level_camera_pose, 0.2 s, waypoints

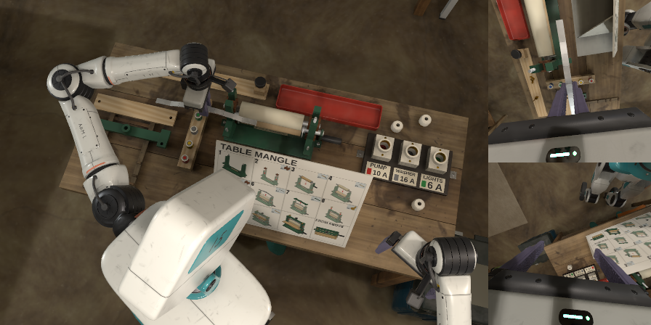R 326 1064 99, 0 100 0, -71 0 70, 128. L -141 1192 555, -1 100 0, -25 -1 -97, 15. Base. Camera 2214, -3 95 31, 100 3 0
R582766275500600500429500570128 L465798389499600500475499403015 B500500500

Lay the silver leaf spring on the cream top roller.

R581766275500600500429500570128 L487791390500600500475500403000
